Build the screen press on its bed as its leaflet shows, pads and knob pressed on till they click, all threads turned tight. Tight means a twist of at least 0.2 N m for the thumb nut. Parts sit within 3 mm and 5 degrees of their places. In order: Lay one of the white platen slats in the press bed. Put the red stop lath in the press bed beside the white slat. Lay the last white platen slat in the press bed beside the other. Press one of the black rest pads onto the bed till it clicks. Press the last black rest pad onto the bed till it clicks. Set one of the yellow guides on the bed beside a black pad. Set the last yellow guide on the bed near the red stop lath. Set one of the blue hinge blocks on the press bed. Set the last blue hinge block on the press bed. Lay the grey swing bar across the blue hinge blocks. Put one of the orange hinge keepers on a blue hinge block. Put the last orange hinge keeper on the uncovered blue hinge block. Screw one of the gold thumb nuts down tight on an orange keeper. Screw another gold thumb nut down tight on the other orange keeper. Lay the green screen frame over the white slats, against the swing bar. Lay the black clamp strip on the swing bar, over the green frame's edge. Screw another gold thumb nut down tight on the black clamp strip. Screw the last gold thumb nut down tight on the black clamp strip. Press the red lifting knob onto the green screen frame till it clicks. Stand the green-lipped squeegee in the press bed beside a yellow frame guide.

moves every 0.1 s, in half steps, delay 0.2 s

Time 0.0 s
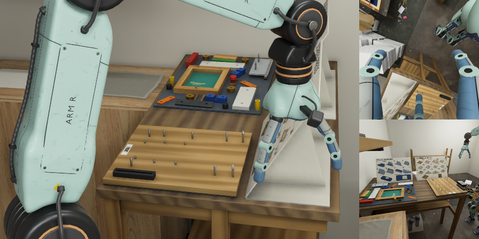C525 R549627484500600500403500526142t500418647i571541647m429541647e474536449

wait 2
B501502499
B503505498
B504508497
B505510496
B507512495
B508515494
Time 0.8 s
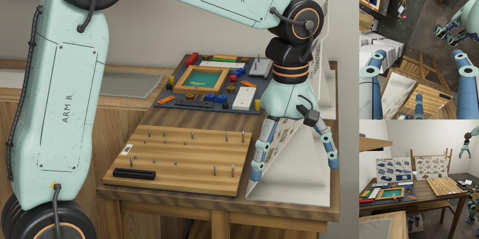C525 R547627485500600500404500527142t500418647i571541647m429541647e472536451

B509517493
B510519492
B511521491
B513523490
B514525490
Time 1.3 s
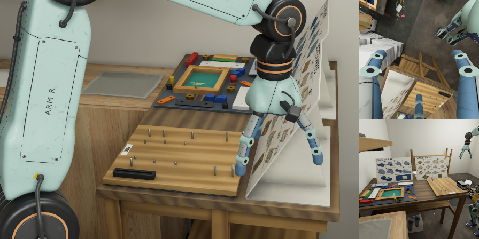C525 R540627490500600500404500529142t500418647i571541647m429541647e464536459

B514527489
B515529488
B517531487
B518531487
B518532486
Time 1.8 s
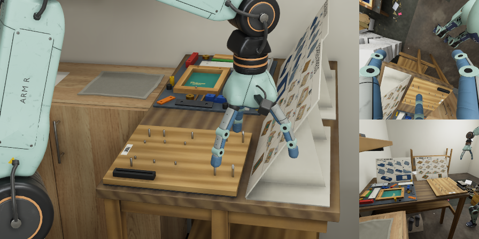C525 R530627498500600501406500533142t500418647i571541647m429541647e453536470

B518534486
B519536485
B520537485
B521538484
B521538484
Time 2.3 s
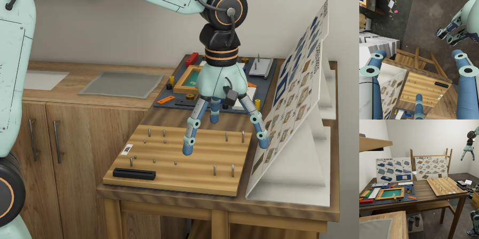C525 R518627510500600500408500539142t500418647i571541647m429541647e439536486

B521539484
B521539484
B521539484
B522539484
B522539483
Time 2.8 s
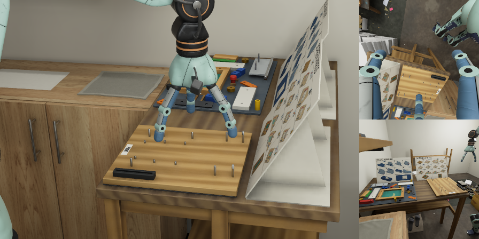C525 R505627523500600500410500544142t500418647i571541647m429541647e425536504

B521539483
B521539484
B521538484
B521538484
B520537485
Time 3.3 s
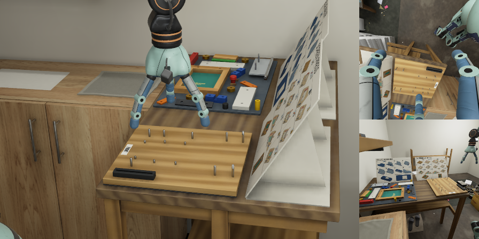C525 R493627537500600501413500550142t500418647i571541647m429541647e412536523

B520536485
B519535486
B518534486
B517532487
B517530487
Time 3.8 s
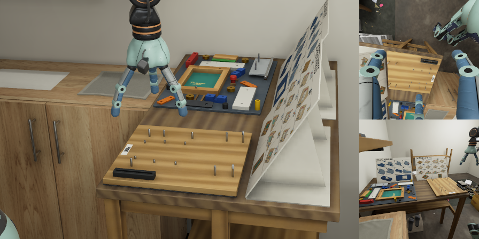C525 R483627551500600500416500555142t500418647i571541647m429541647e401536542

B516529488
B515528488
B514526489
B513524490
B512522491
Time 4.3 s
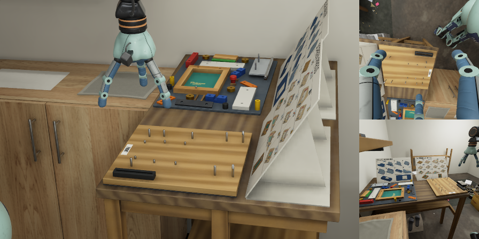C525 R476627562500600500419500559142t500418647i571541647m429541647e393536557

B511520492
B510518492
B509516493
B507514494
B506511496
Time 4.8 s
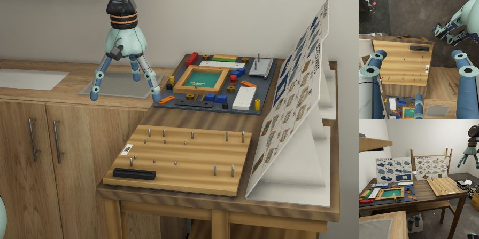C525 R471627570500600500421500561142t500418647i571541647m429541647e389536567

B505509497
B503506497
B502504498
B501502499
B504502494
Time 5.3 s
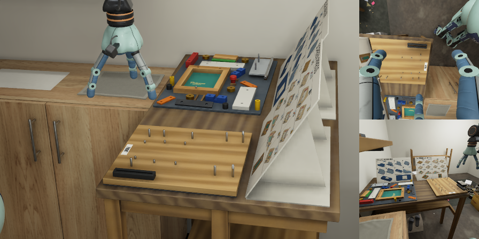C525 R469627573500600500422500562142t500418647i571541647m429541647e387536572

B512505484
B522510472
B531514461
B539517451
B545520442
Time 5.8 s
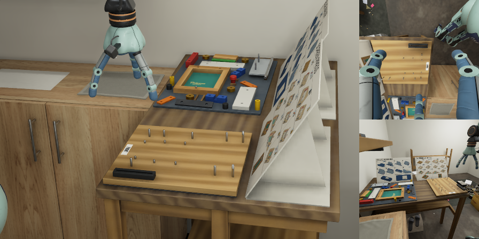C525 R471627573500600501426499567142t500418647i571541647m429541647e388536576

B550521434
B555523429
B558524426
B560524423
B560524422
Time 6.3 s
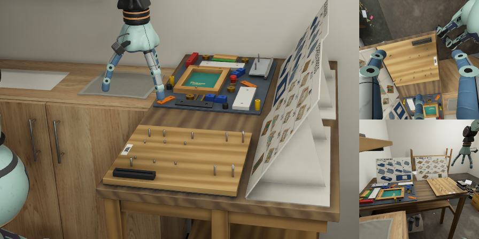C525 R479627576500600501444499583142t500418647i571541647m429541647e399536596

B558523425
B555522429
B552521434
B546520441
B539517449
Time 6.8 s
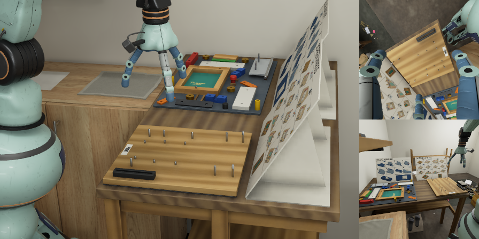C525 R491627576500600501471500596142t500418647i571541647m429541647e423536621

B531514459
B523510469
B514506481
B506503492
hold
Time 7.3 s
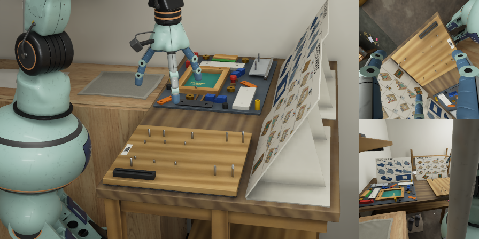C525 R497627574500600500485500599142t500418647i571541647m429541647e435536629

hold
hold
hold
R500502500
R498512499e500512500
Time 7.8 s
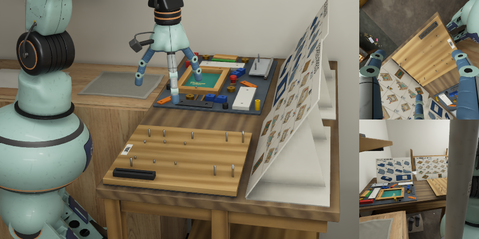C525 R496627574500600500486500599142t500418647i571541647m429541647e435536629

R498528499e502530501
R497542500e502544501
R499546502500500500500e502546501
R502546501e502544501
R503542500e502542501
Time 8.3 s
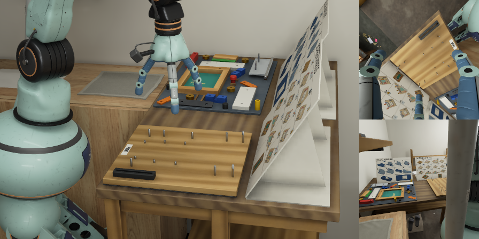C525 R496636574500600500486500599142t500418647i571541647m429541647e435544629

R501534498e499540502
R500520500e497534505
hold
hold
hold
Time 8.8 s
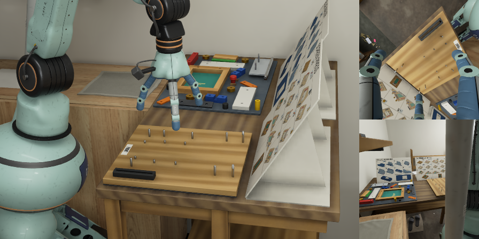C525 R496643574500600500486500599142t500418647i571541647m429541647e435553630

hold
hold
R507504517500494500500t500511500i491495500m509495500
R517508539500488500500t500512500i490494500m510494500
R526512563500482500500t500511500i491495500m509495500
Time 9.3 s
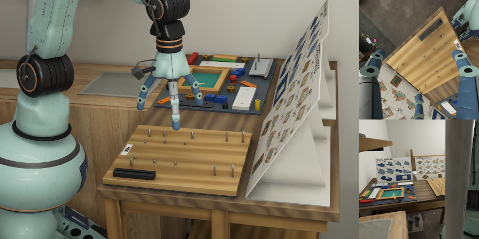C525 R496643574500600500485500599142t500419647i570541647m430541647e435553630

R536516584500476500500t500507499i491495499m509495499
R543520602501472498500t500506500i491495500m509495500
R549522611501468498500t500505500i491495500m509495500
R548522612500468500500t500506500i490494500m510494500
R550522616501466498500t500507500i490494500m510494500
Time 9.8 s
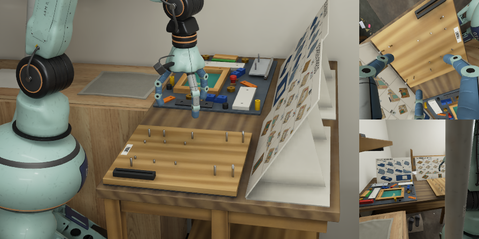C525 R507648599500600500461500592109t500436647i553531647m447531647e435553635

R550522616503466500500t500508500i491495500m509495500
R550524616503466500500t500508500i496498500m504498500
R551524615503466500500t500508500i497498500m503498500
R549522614501468498500t500508500
R548522615501468498500t500499500i494497499m506497499
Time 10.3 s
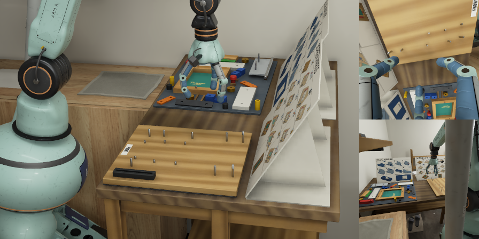C525 R520654631499600500434500575085t500447647i543525647m457525647e442555639

R550522616503466500500t500503500i499500500m501500500
R551524615503466500500t500505499i494497499m506497499
R551524615501466498500t500503500i502501500m498501500
R550522616501468498500t500501500
R551524615503468500500
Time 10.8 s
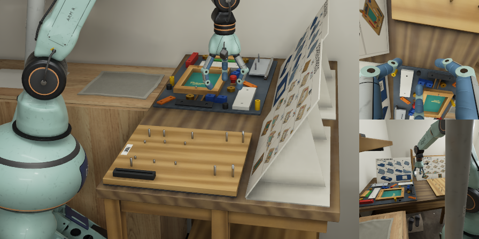C525 R534660662500600499414500550073t500454646i538522646m462522646e456562647

R550528612503468500500
R545532603501470498500
R531544571501480498500
R518558537501488498500
R508556513
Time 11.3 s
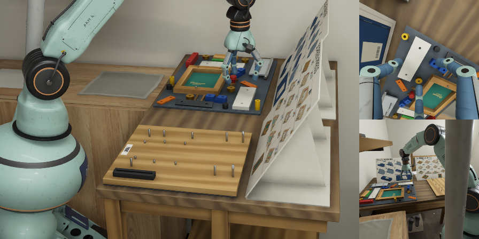C525 R546669690500600500403500526078t500453647i541524646m459524646e470576659

R503542502
R501522498
hold
R498500499
hold
